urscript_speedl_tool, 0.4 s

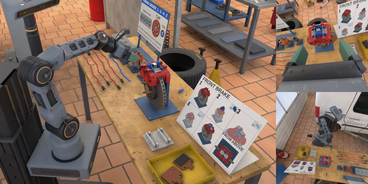R -38 633 1205, 77 55 34, 40 0 -91, 94. Base. Camera 1034, 0 58 81, 100 1 0

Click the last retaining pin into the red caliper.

halt
